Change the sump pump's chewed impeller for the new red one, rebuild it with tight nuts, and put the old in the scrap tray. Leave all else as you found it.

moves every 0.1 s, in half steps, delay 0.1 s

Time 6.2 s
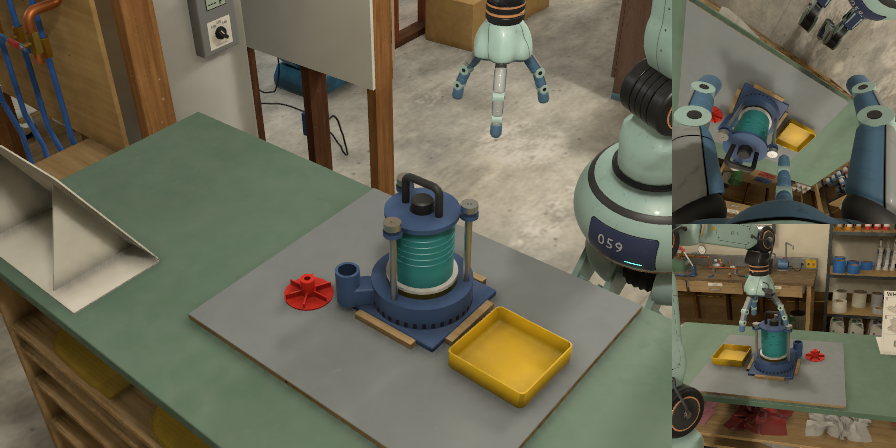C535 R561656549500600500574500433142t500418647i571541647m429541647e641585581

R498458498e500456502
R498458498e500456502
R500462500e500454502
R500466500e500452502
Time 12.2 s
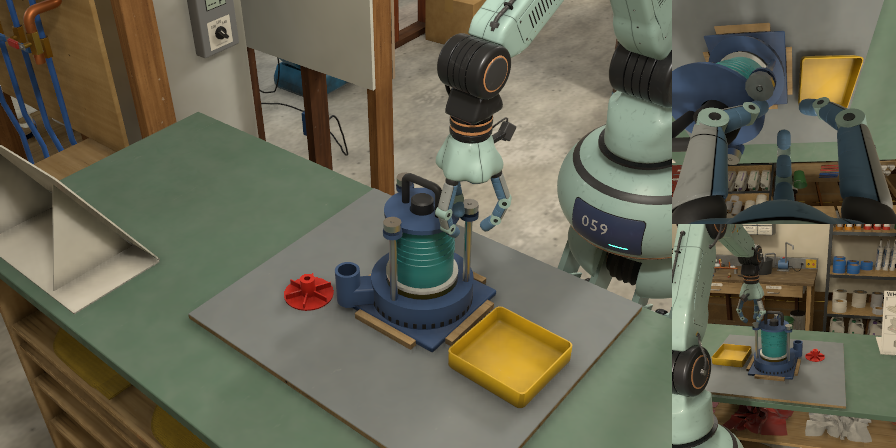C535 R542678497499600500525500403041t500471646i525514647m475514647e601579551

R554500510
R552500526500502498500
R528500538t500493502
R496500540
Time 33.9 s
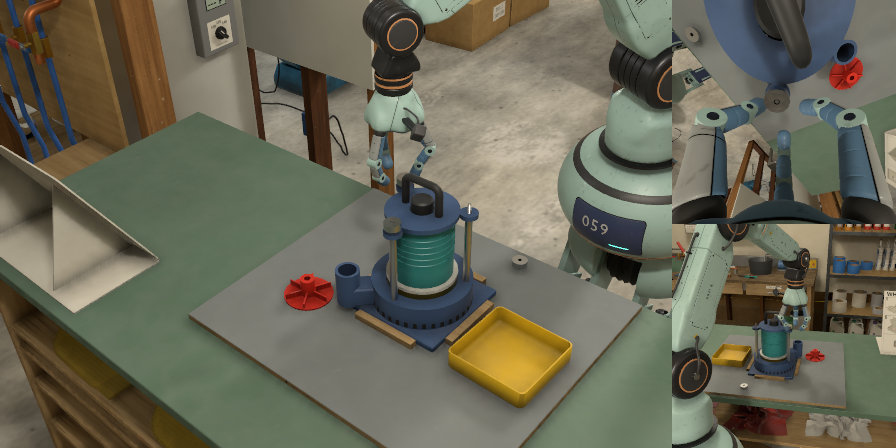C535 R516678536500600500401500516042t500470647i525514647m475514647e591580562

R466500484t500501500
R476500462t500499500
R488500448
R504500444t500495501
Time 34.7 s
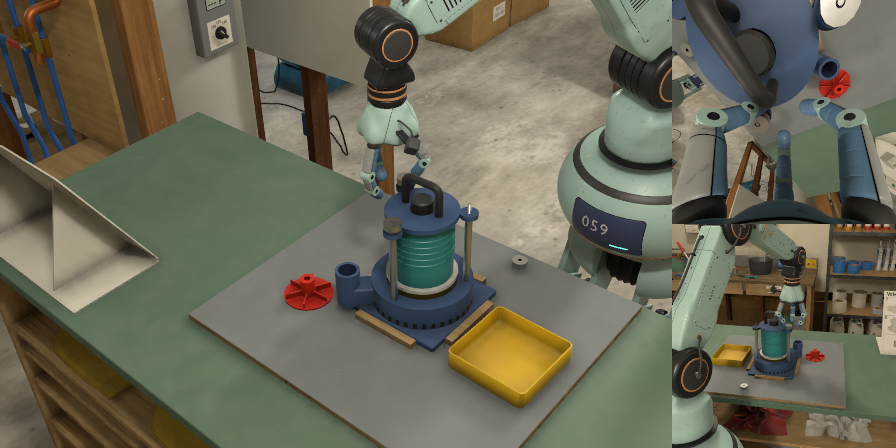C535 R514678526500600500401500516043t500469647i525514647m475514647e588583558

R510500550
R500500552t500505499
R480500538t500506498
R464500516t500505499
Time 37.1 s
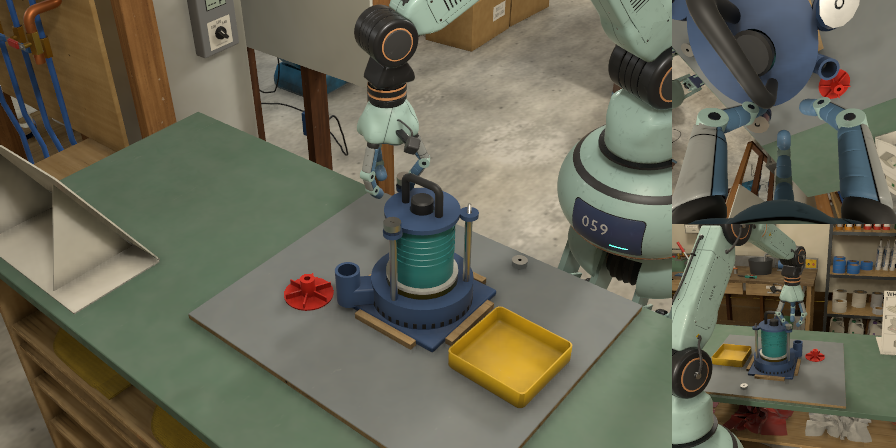C535 R515677527500600500401500516043t500469647i525514647m475514647e589582559

R510500550
R500498554t500505499
R480500540
R464500516t500505499
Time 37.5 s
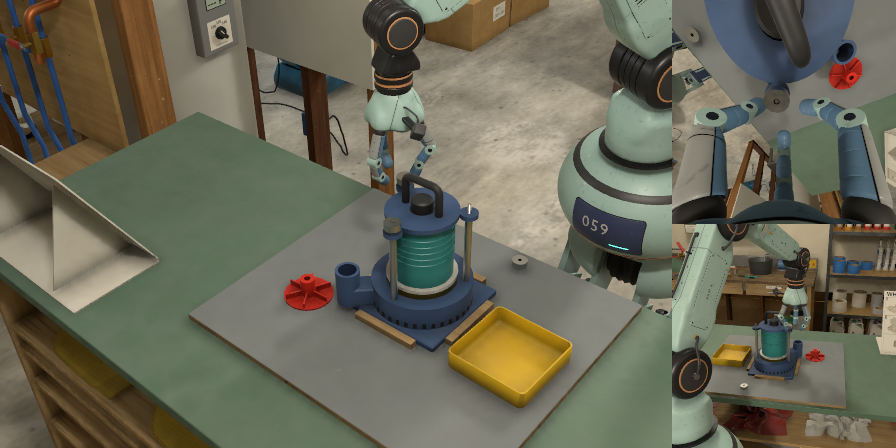C535 R516677536500600500401500516043t500470647i525514647m475514647e592580562

R466500482t500501500
R474500460
R488500448t500498500
R504500444t500495501
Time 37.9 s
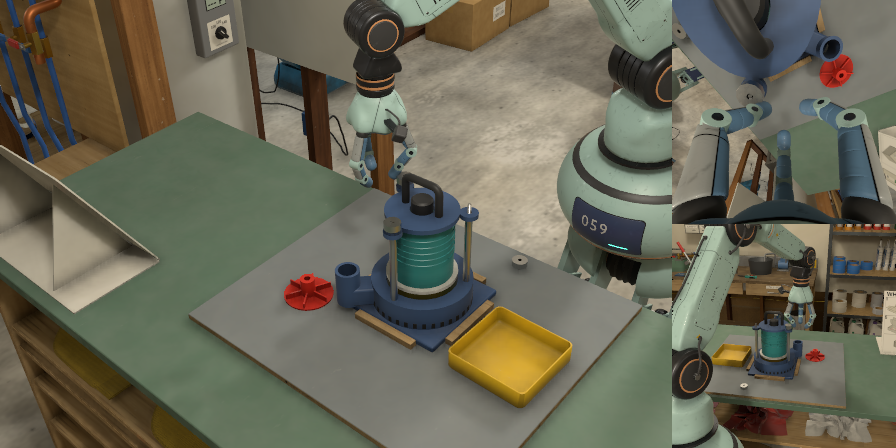C535 R509677530500600500401500516038t500476645i525514647m475514647e586584560

R524502460t500493502
R536502484t500494502
R532498516t500499501
R522500540t500501500
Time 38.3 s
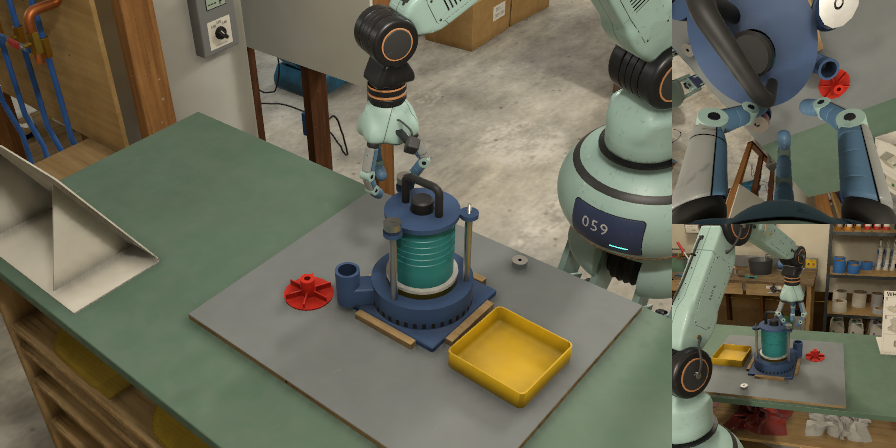C535 R514677526500600500401500516043t500470647i525514647m475514647e588583558

R510500550
R500500554
R480500538t500506498
R464500516t500505498
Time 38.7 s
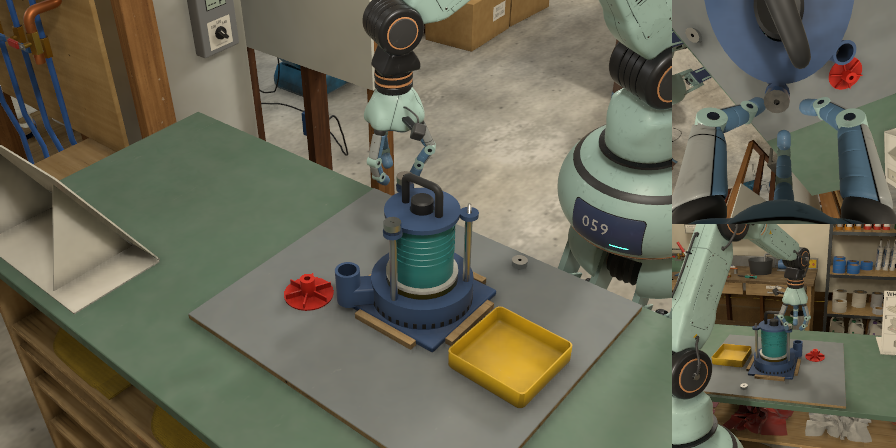C535 R516677536500600500401500516043t500469647i525514647m475514647e592580562

R466502484t500501500
R474500462
R488500448
R500500444t500495501
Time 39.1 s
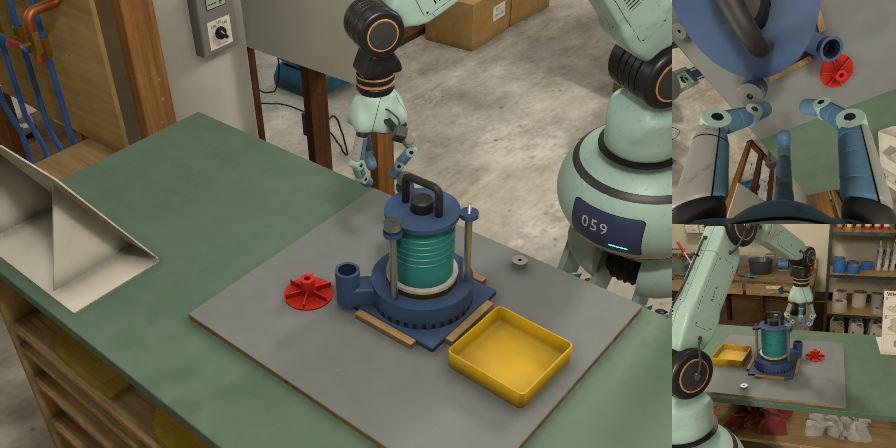C535 R509677530500600500401500516038t500477645i525514647m475514647e586584560

R506502464t500493502
Rt500494501
Rt500499500
R500500500
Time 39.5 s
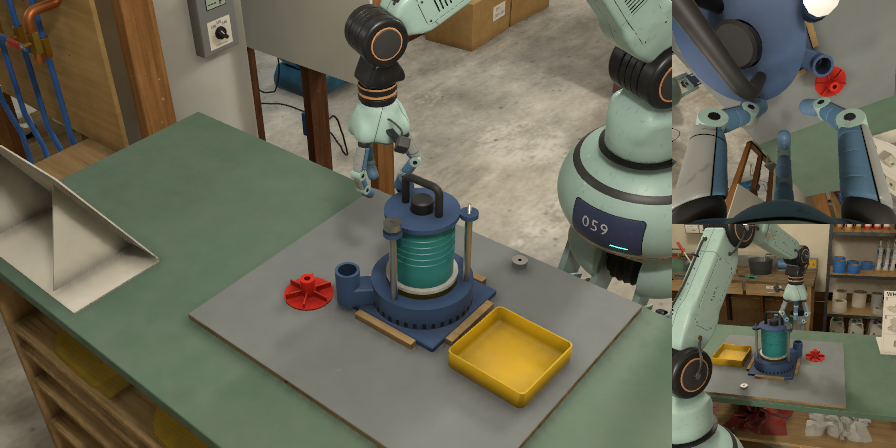C535 R510677526500600500401500516043t500470647i525514647m475514647e585585558

R502500498
R518500496t500501500
R534500498
R532498516
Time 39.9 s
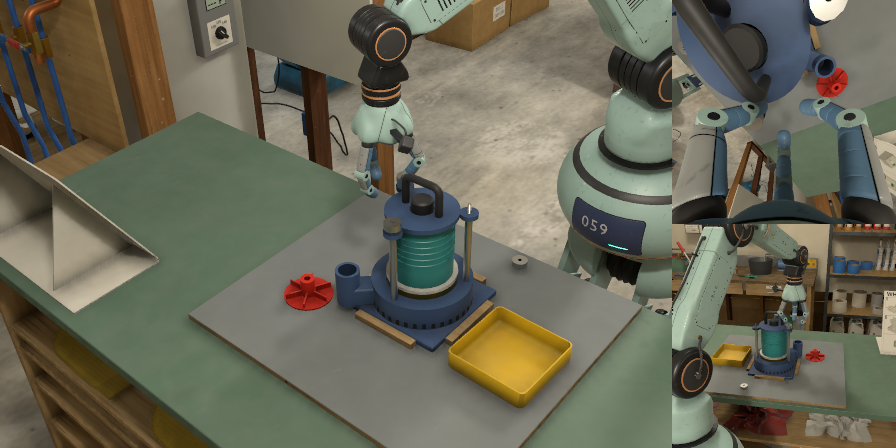C535 R514677525500600500401500516042t500471646i525514647m475514647e588583558

R520500538
R510500552
R498500554t500504499
R480500540t500506499
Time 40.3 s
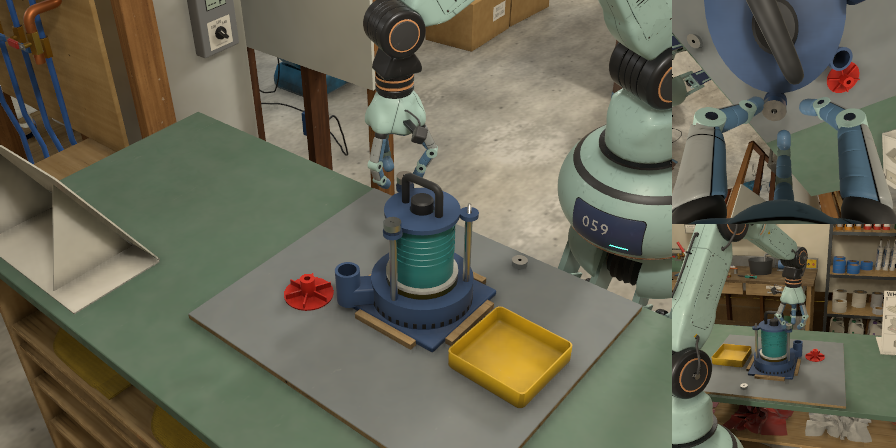C535 R516677535500600500401500516043t500468647i525514647m475514647e592580562

R466500514
R466502484t500501500
R474502462t500499500
R488500448
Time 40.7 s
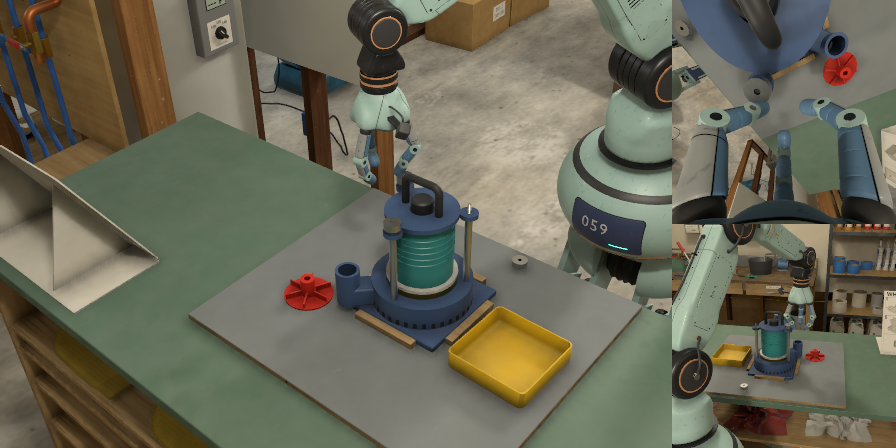C535 R510677535500600500401500516040t500474646i525514647m475514647e588582562

R505500442t500495501
R524502458t500493502
R536500484t500493502
R532498518t500499501
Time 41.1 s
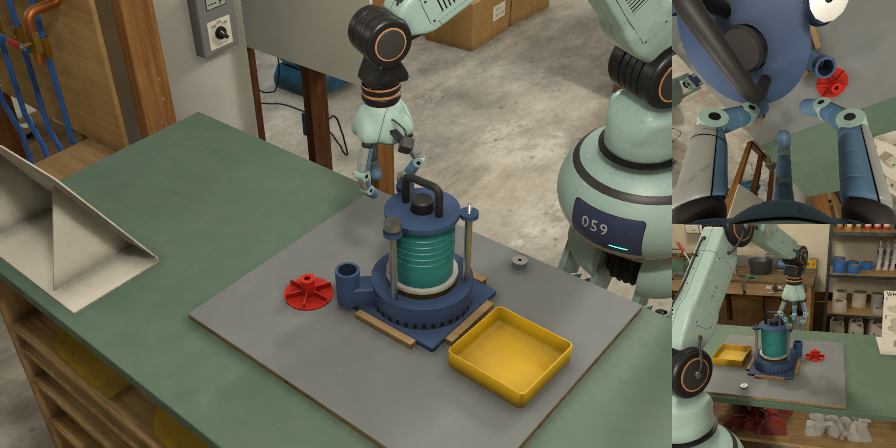C535 R514677525500600500401500516042t500470647i525514647m475514647e588583558

R520500540t500501500
R510500550
R500500552t500505499
R480500540t500507498
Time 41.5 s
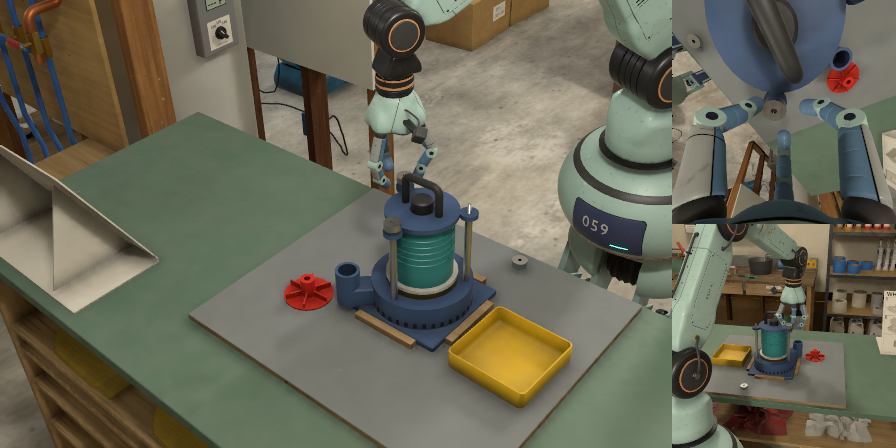C535 R517677533500600500401500516045t500466648i525514647m475514647e591580561

R464500516
R466502484t500501500
R474500460t500499500
R488500448t500498501
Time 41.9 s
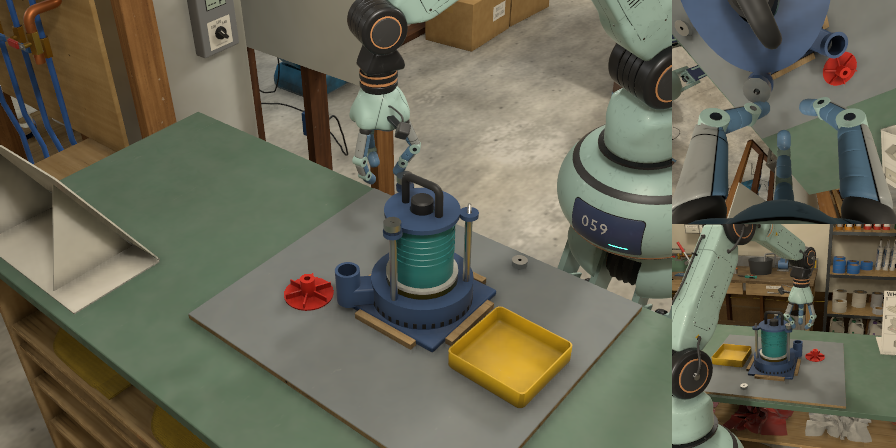C535 R510677533500600500401500516039t500476645i525514647m475514647e586583561

R504500444t500494501
R524502460t500493502
R536502484t500493502
R532498516t500499501
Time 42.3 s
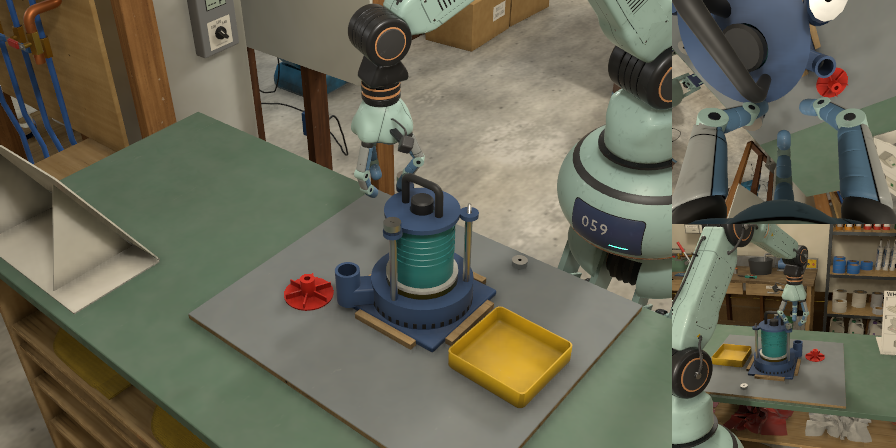C535 R512677525500600500401500516042t500470646i525514647m475514647e586584558

R522498540t500501500
R510500550
R504500552t500505499
R510500526t500507498
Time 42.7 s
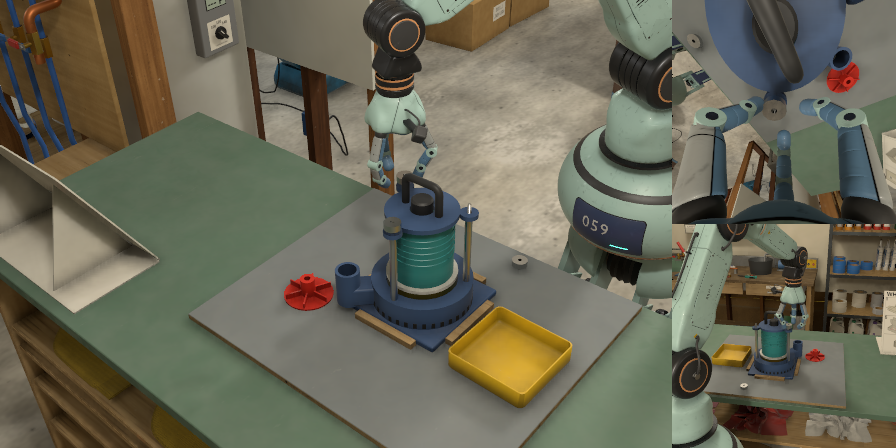C535 R517677533500600500401500516045t500466648i525514647m475514647e591580561

R518500494
R518500470t500501500
R514502466500506500500m501500500
R506502478500534500500t500503499i495497498m505497498
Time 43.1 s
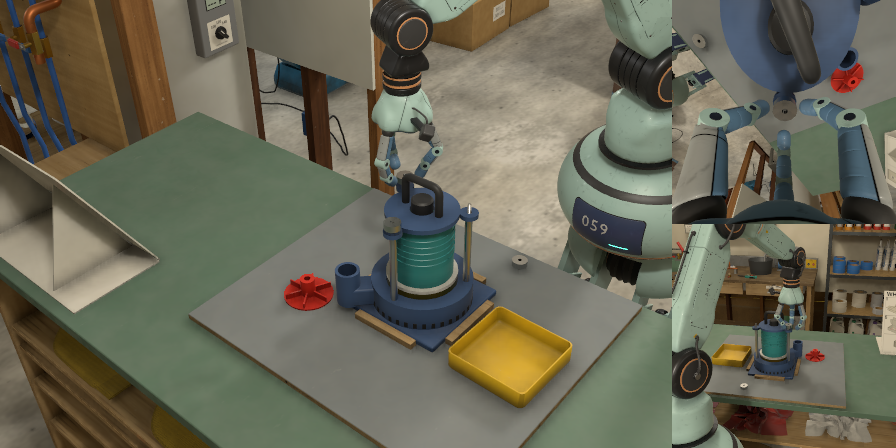C535 R520677531500600500402500518041t500472647i525514647m475514647e594579561

R500502494500566500500t500502500i497498500m503498500
R500500500500580500500t500503499i496498499m504498499
R500500500498582500500t500503501i498499501m502499501
R500500500498584500500t500505500i496498500m504498500
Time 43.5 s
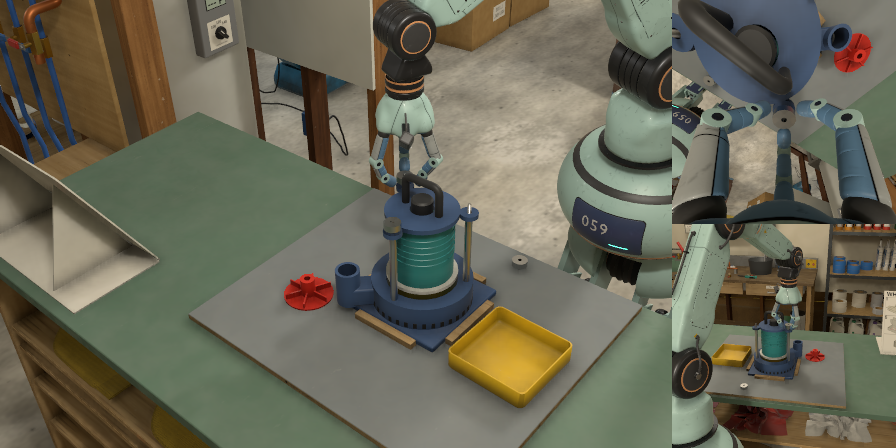C535 R520677530500600500420500560034t500475646i521512646m478512646e594579561

R500500500500578500500t500503499i496498499m504498499
R500500500500548500500t500504500i497498500m503498500
R500500500500516500500t500504501i497498501m503498501
Rt500503501
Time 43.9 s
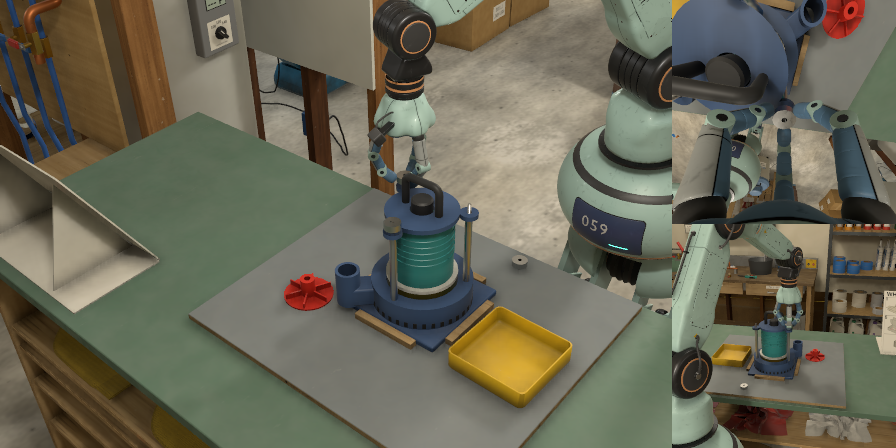C535 R520677530500600500454500589025t500480646i518510646m482510646e594579561

R500500500500500500500t500498500i496498500m504498500
Rt500503498i497498498m503498498
Rt500507497i493496496m507496496
Rt500510497i490494495m510495495
Ri490495495
Rt500507497
Rt500507497
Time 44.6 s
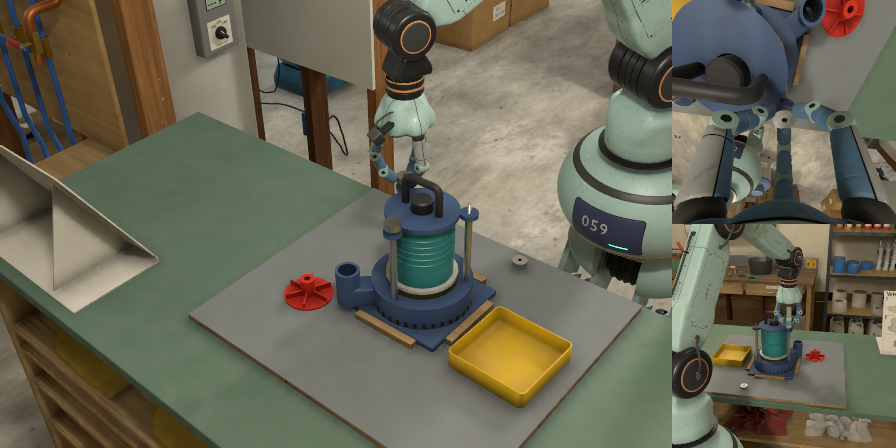C535 R520677530500600500454500589022t500481646i516510646m484510646e594579561

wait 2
R500498500500456500500
R500498502500412500500
R500496502500396500500
R500496500500394500500
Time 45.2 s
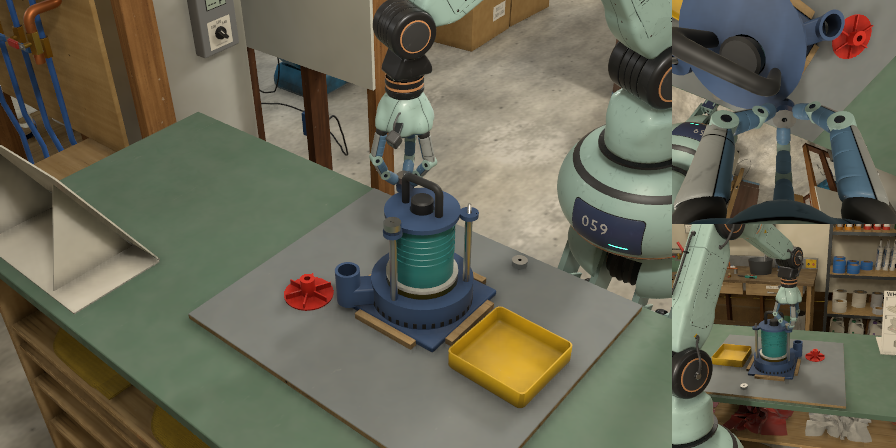C535 R520677530500600500416500554022t500481646i516510646m483509646e594579561

R500496500500396500500
R500498500502402500500
R500498500502436500500
R500500500500478500500
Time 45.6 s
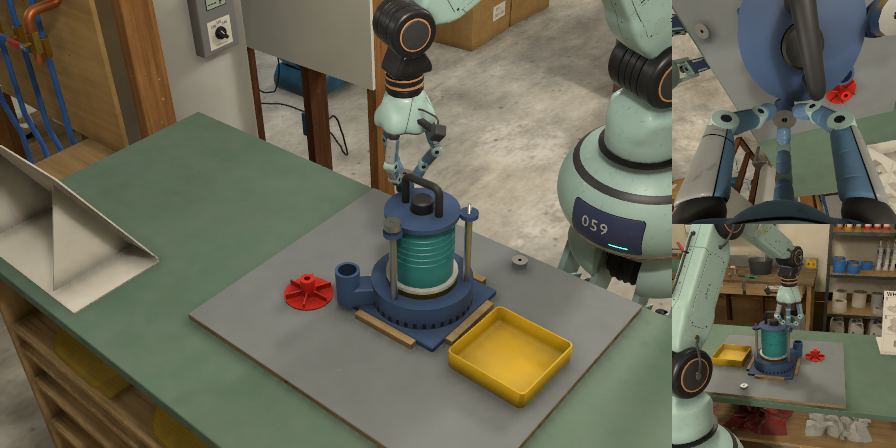C535 R520676530500600500400500494022t500481646i516510646m483509646e594579561

R500500500m510497496
hold
R500496500
R500480500
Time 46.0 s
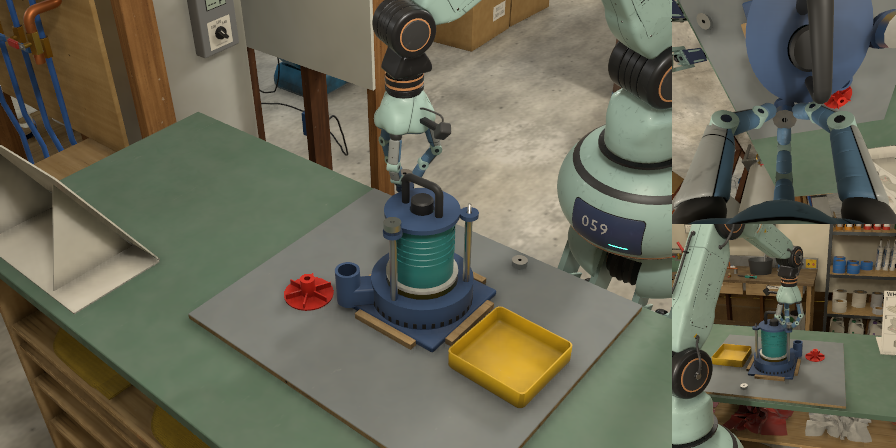C535 R520676530500600500400500491022t500481646i516510646m484510646e594579561

R500464500
R502450502500498500500
R506450508500494500500
R516468522500490500500
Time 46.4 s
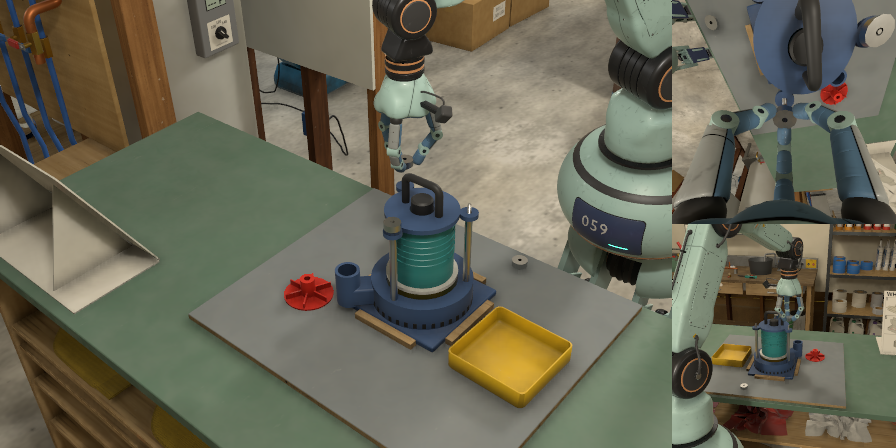C535 R521667530500600500401500489022t500481646i517510646m484510646e597577563

R530492538500486500500
R542520552500482500500
R547542562500476500500
R547558562502474500500
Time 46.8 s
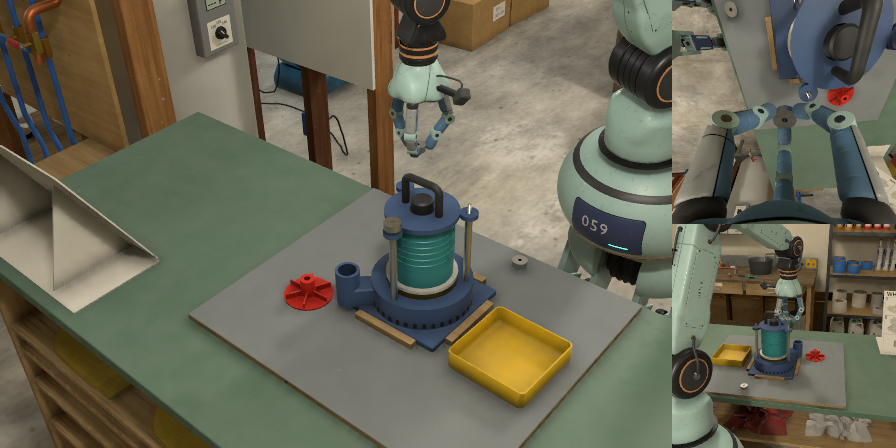C535 R528668539500600500403500478022t500481646i517510646m484510646e603574566

R545568558502474500500
R540576552500474500500
R536582548500472498500
R532588542502472498500
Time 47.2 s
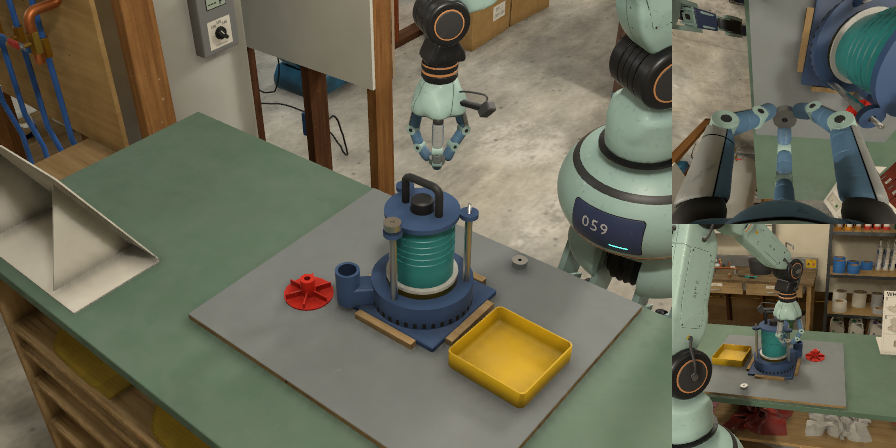C535 R537684552500600499409499458022t500481646i517510646m484510646e607572570

R528592536502474500500
R522594526500474500500
R516594520500474500500
R510590514500476500500
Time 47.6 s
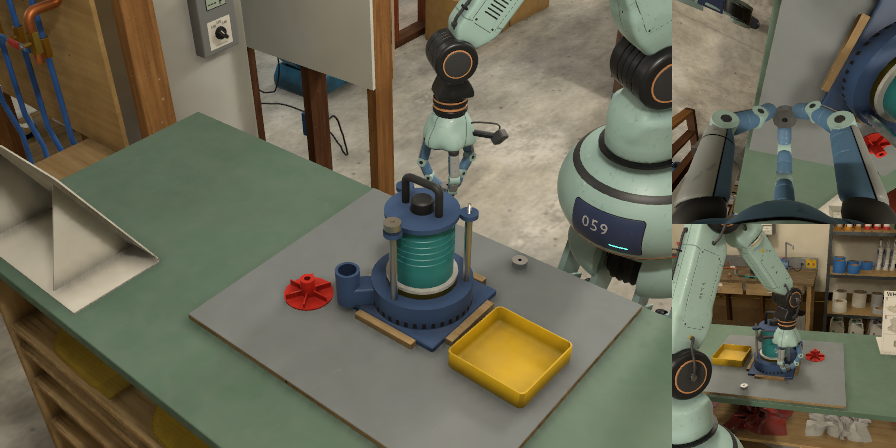C535 R542704559500600500419500441022t500481646i517510646m484510646e600575569

R506578508500480500500
R504556504500486502500t500508497i491495496m510497496
R502534502
R500516500500498500500
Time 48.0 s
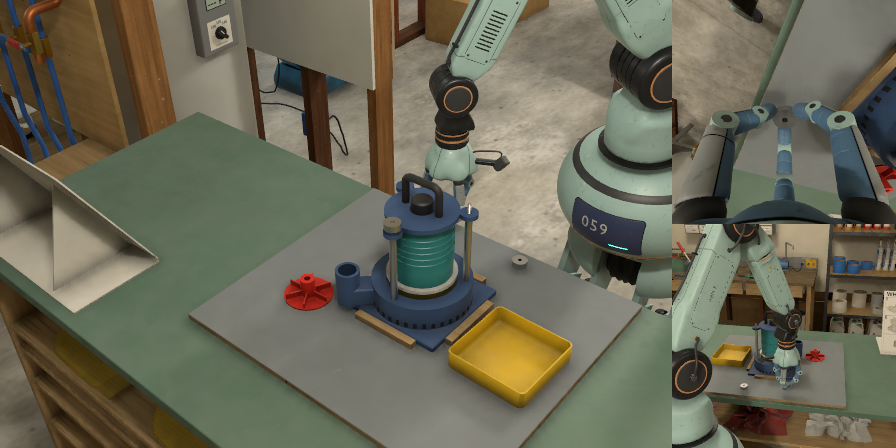C535 R544720561500600500428500431022t500482646i517510647m484511646e587582567

hold
hold
hold
R500514500
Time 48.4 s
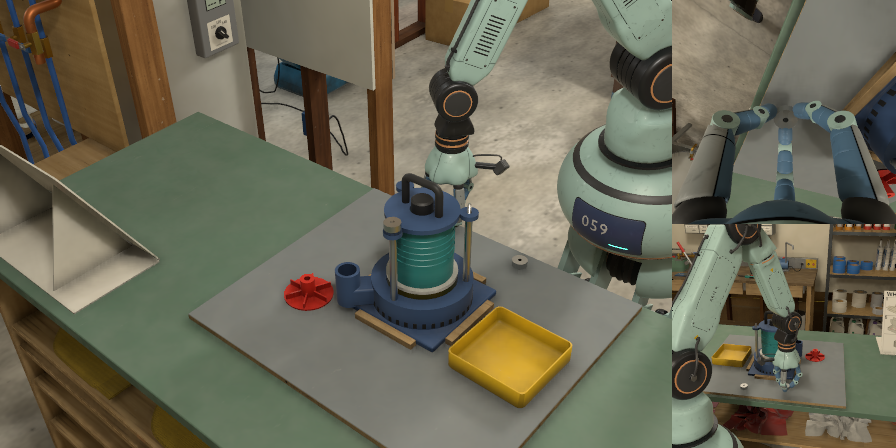C535 R544720561500600500428500431022t500482646i517510647m484511646e586582567

R500528500
R500528500i490496496
R500520500t500505498i492497497m507497497
R500512500t500502499i497499499m502499499
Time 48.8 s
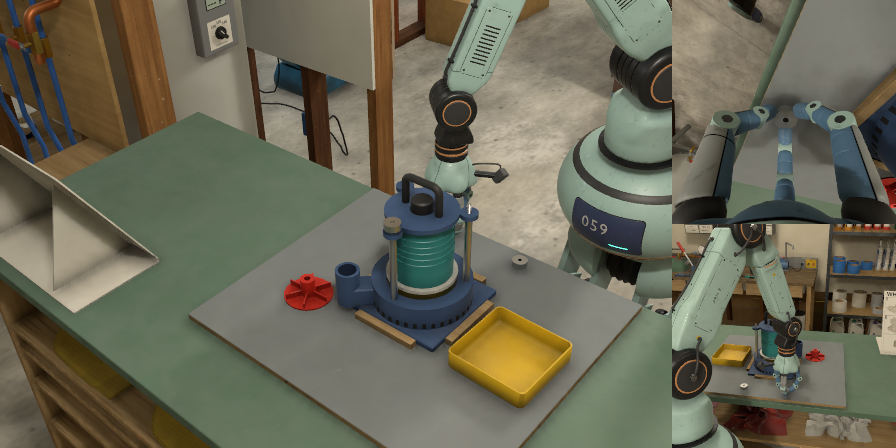C535 R543726561500600500428500431022t500482646i517511647m484511646e582585566

Rt500499500i501500500m499501500
Rt500496500i503501500m497502500
Rt500495500i505502500m496503500
Rt500491500i507503500m493503500
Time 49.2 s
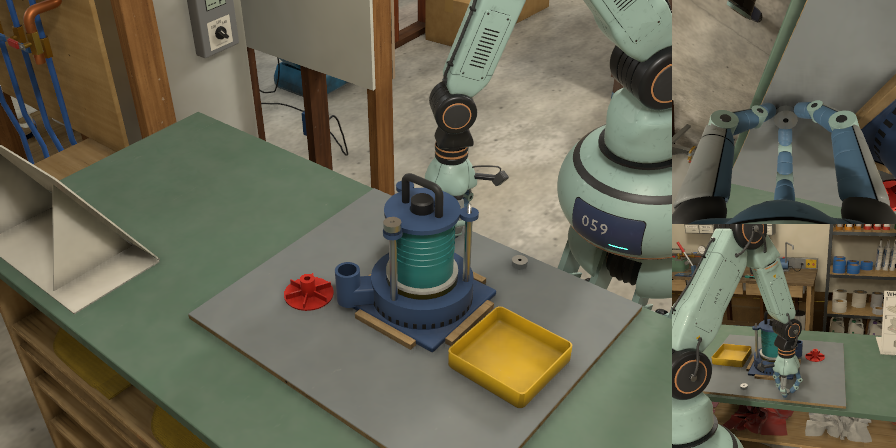C535 R543726561500600500428500431026t500480646i519512647m482512646e582585566

Rt500493500i505502500m495502500
Rt500496500m496500500
hold
hold
R500480500
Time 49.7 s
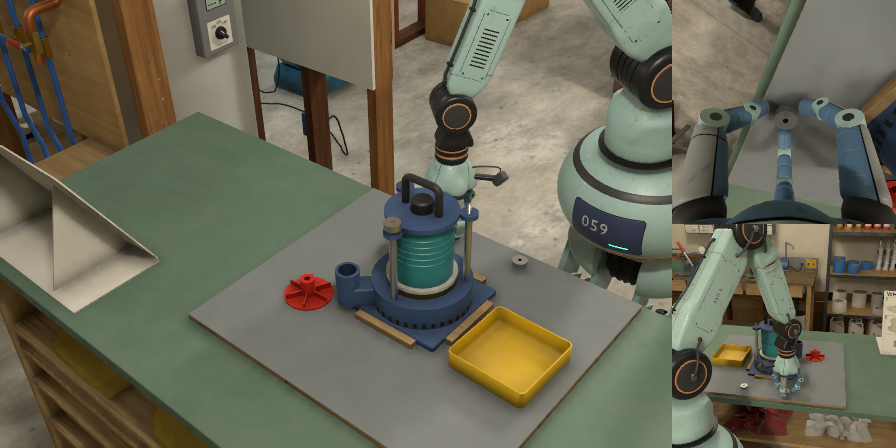C535 R543726561500600500428500431039t500472646i524514647m476514647e582585566

R500456500t500499500i501501500m499501500
R502430500500498500500
R500412498500494500500
R498400494500488500500t500499500
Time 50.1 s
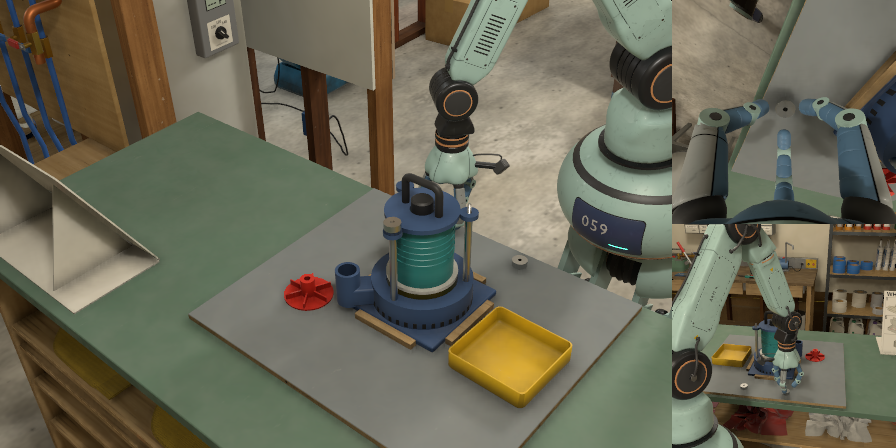C535 R543718561500600500428500430041t500472646i525514647m476514647e589581567

R496396490502484500500
R490398482502482500500
R484402472500482498500
R480404464500482498500
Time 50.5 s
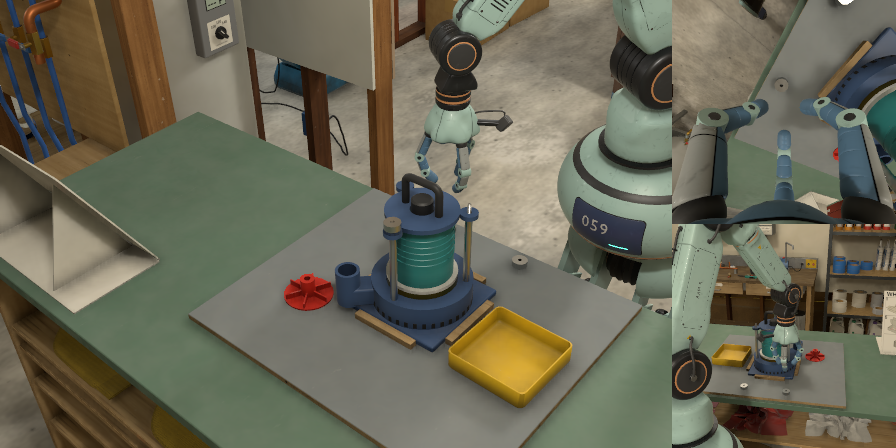C535 R542695558499600500436500423042t500471646i525515647m475515647e605573570

R476410456500482500500
R470414444500482500500
R467424436500484498500
R461434428500484498500
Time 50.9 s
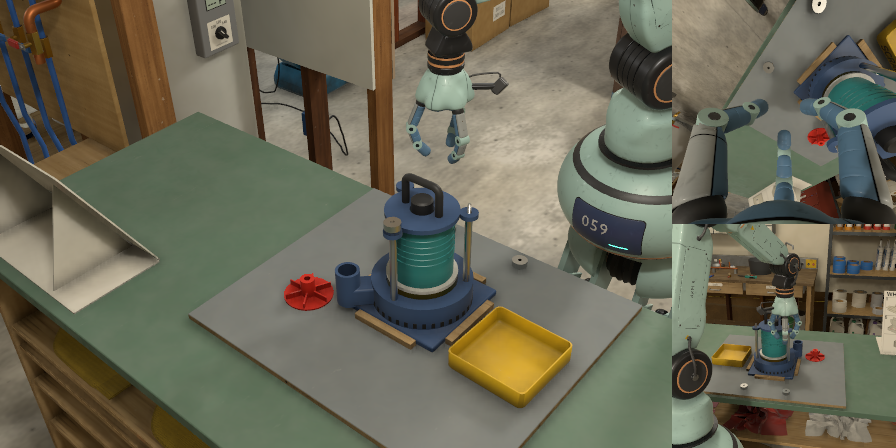C535 R537675549499600500447500415042t500471646i525515647m475515647e611571570

R457444424498482500500
R455454418498482500500
R455462414500482500500
R453474410500482500500
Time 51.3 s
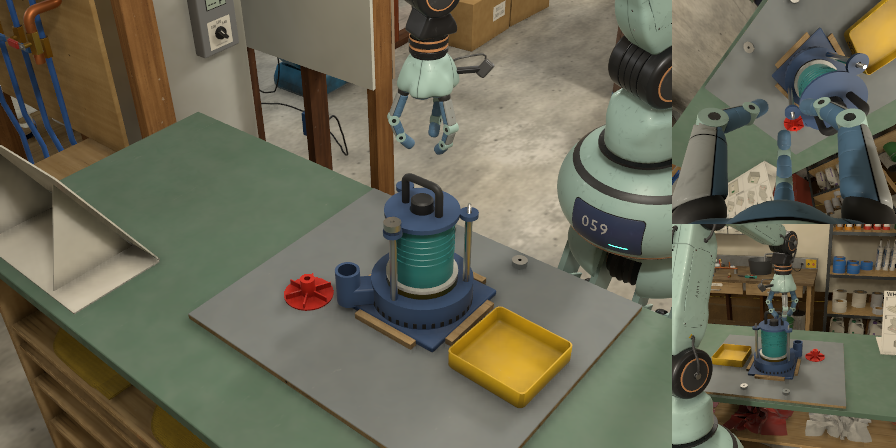C535 R528661530500600501460501408042t500471646i525515647m475515647e602575563

R451482408498484500500
R449492408498484500500
R451500408498482502500
R451510408498482502500
